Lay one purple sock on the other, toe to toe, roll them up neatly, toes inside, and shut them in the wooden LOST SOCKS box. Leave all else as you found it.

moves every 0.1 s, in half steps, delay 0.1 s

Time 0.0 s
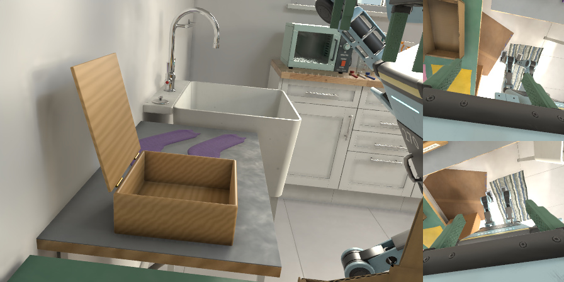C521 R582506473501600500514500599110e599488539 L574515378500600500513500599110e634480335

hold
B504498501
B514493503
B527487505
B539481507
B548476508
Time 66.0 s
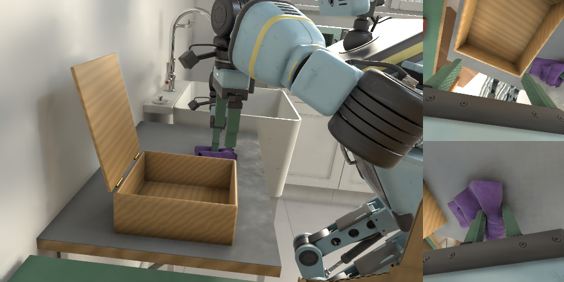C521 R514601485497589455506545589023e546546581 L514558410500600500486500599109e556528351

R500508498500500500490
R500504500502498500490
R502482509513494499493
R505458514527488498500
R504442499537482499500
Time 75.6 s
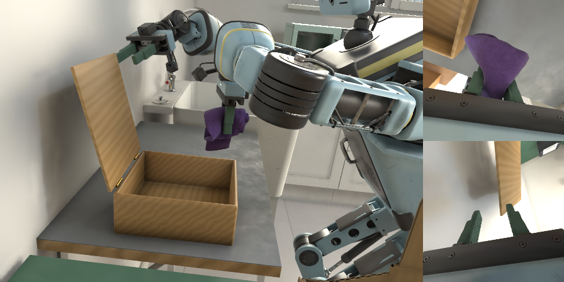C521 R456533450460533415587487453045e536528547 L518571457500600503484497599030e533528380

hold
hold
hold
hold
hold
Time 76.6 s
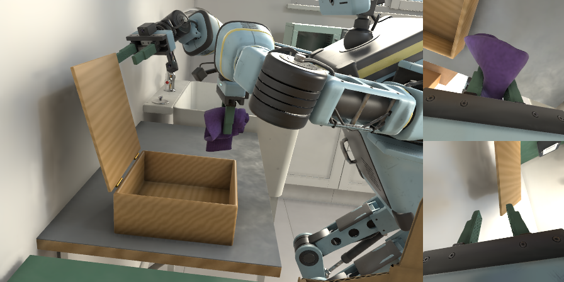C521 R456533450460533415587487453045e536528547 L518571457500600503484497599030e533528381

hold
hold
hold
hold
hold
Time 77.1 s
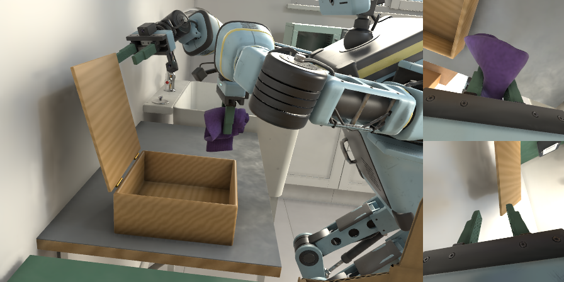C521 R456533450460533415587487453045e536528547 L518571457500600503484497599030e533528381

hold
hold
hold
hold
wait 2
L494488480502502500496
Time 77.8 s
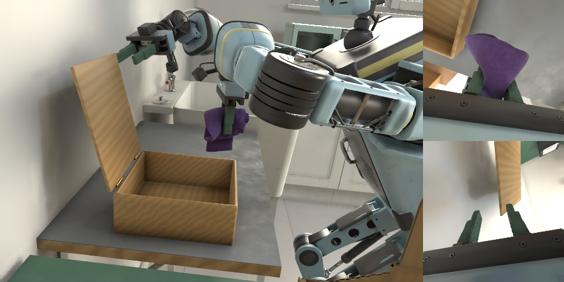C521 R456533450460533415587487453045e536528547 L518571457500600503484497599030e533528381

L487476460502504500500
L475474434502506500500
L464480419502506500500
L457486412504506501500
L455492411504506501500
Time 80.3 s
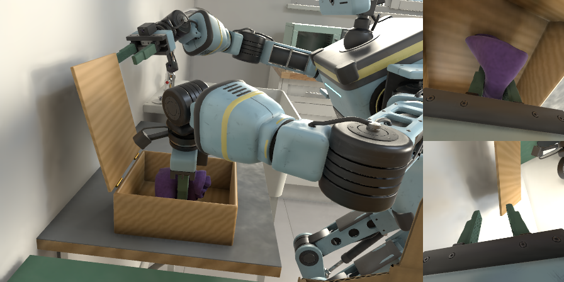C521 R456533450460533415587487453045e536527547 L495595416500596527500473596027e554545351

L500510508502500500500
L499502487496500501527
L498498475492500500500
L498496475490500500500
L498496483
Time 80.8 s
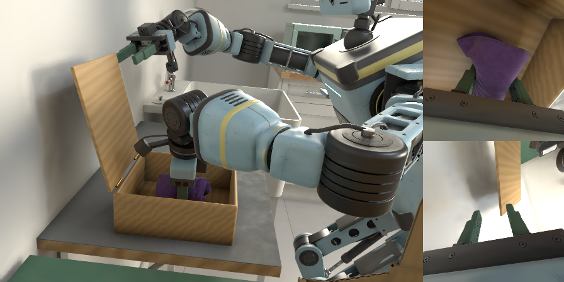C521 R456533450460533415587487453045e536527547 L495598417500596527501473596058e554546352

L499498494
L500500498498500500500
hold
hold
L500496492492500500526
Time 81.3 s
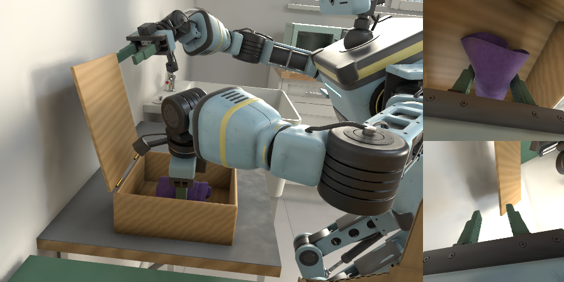C521 R456533450460533415587487453045e536528547 L495597415500597524501476597058e554546352

L498490483482500500540
L499478485481500502538
L500466492485500501500
L500446498490500500500
L498426500
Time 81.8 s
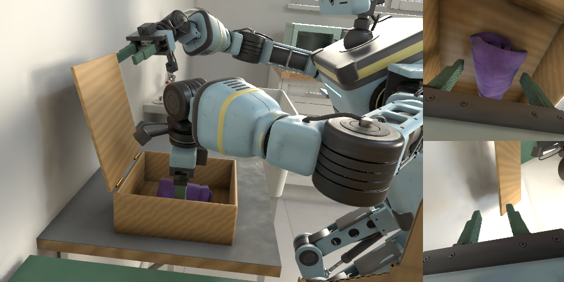C521 R456533450460533415587487453045e536528547 L495593412500599512501488599104e552543353

L502410499496500499500e497460503
L509402498496500499500
L521402499494500499500
L538410497494500499500
L559424494494500501500
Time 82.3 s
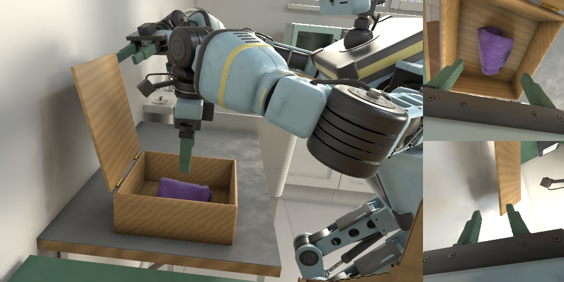C521 R456533450460533415588487453045e536527547 L497569411500600507501493600105e550533355

L576442491494500501500
L591460491494500499500e540480470
L597476490496500499500
L601488491
L599494491499500498500
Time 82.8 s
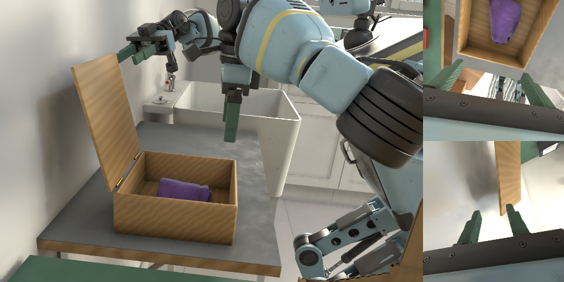C521 R456533450460533415588487453045e536528547 L518555409499600501501499600105e559528348

L584498493
L563502496499500498500
L533502498
hold
hold
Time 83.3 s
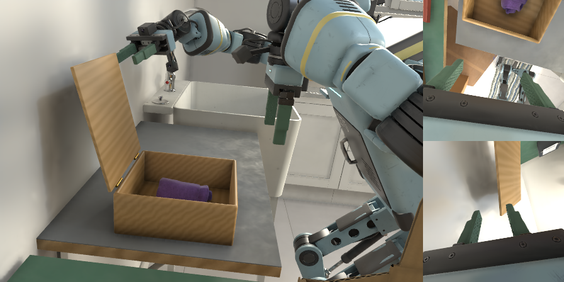C521 R456533450460533415588487453045e536528547 L537554407500600500501500600105e568529343

L500502500
R500500498500500500496
R505504487
R508510475500498500494
R504514466
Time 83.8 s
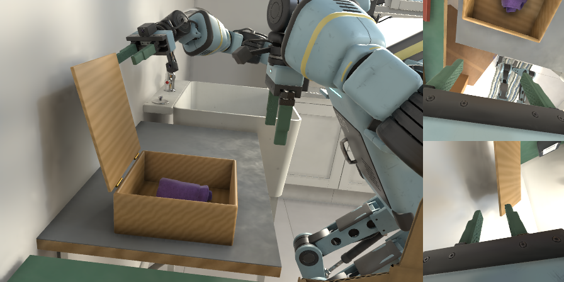C521 R456533449460533415587487453041e536528547 L538554407500600500501500600105e568529343

R495514462
R490514463
R493512470501498502496
R513502480500490510500
R539492491500482518496
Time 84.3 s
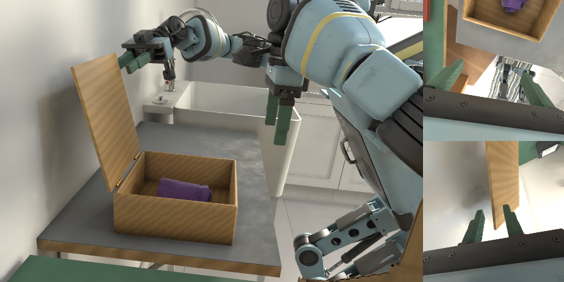C521 R456537440461533414588488455034e536530537 L538554407500600500501500600105e568529343

R562490498501474529500
R579492496504468536500
R584500493506464536500
R584506493510464537500
R582516493512466536500
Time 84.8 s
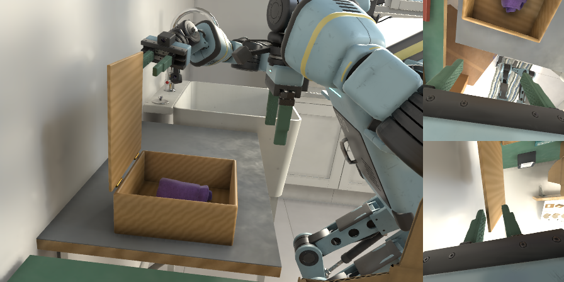C521 R473535438475527407597514478030e535536547 L538554407500600500501500600105e568529343

R582524493516466537500
R578530492520466538500
R572536492522468536500
R565546493525472535500
R563552493527474535500e500478500
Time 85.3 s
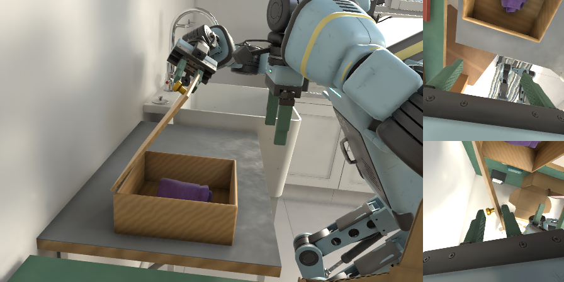C521 R494542436494536407587548513030e536539553 L538554407500600500501500600105e568529343

R560556492531476534500
R553560492531480534500
R547568495526488539500
R538566497519494542500
R529558499512500538500
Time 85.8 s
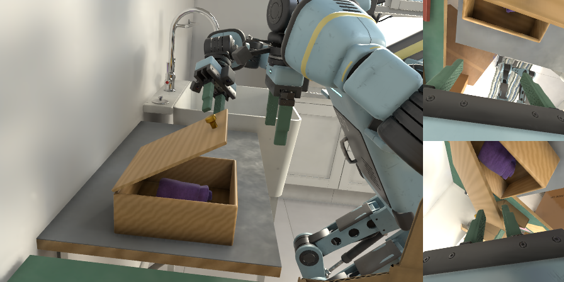C521 R509558434494558419561566543030e536532553 L538554407500600500501500600105e568528343

R521550499505502532500e507456497
R518546500503500530500e505466495
R514540501502500527500e500496498
R510532500501500521500 Le502494500
R504524499501502515500
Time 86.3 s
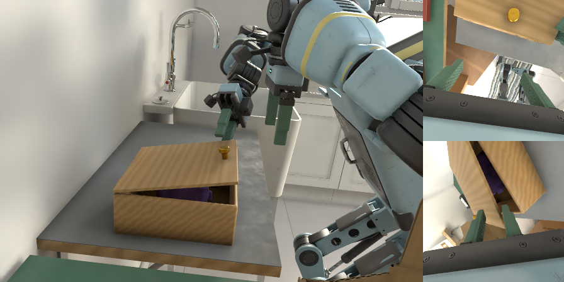C521 R515572435476558422539579547031e537524553 L538554407500600500501500600105e568529343

R502512499500502510500
hold
hold
R498500500
hold
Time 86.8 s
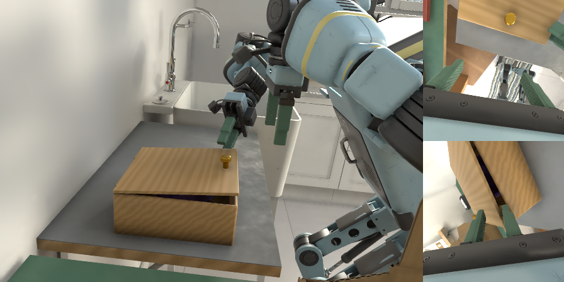C521 R516576435471556423533582547031e537529553 L538554407500600500501500600105e569528342

hold
hold
R505500512500500502500
R512500526
R516496535500500500500
R517490539500500498531
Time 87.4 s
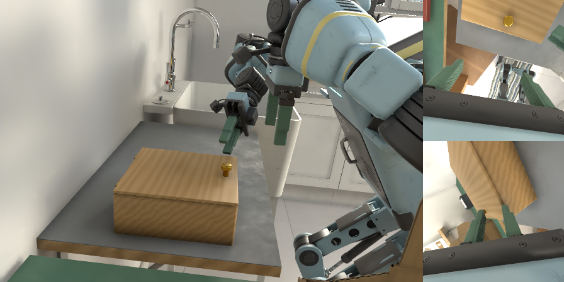C521 R518576438470556423532582547030e537530556 L538554407500600500501500600105e569528342

R512476544
R506460545500500498540e519454540
R502446535500500498540e522440536
R502442527500500500538e523440524
R502448517e520450519
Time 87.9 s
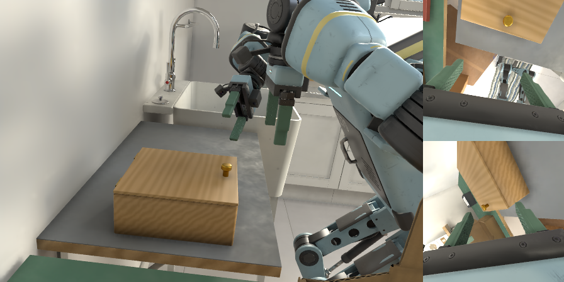C521 R520566449471557423533582547083e541522567 L538554407500600500501500600105e569528342

R502460511
R499478504
R498492501
hold
hold
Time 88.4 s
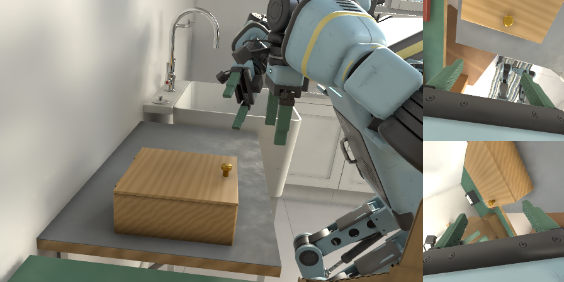C521 R520559451471557423533582547100e544514569 L538554407500600500501500600105e569528342

hold
hold
hold
hold
hold
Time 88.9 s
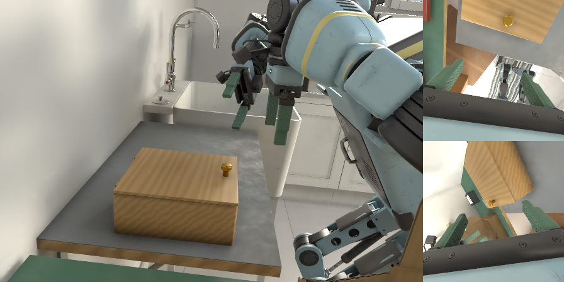C521 R520559451471557423533582547100e544514569 L538554407500600500501500600105e569528342

hold
hold
hold
hold
hold
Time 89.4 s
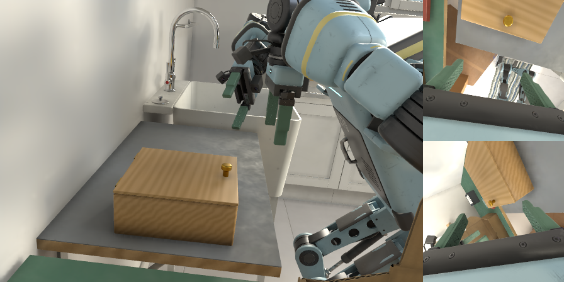C521 R520559451470557423533582547100e544514569 L538554407500600500501500600105e569528342

done
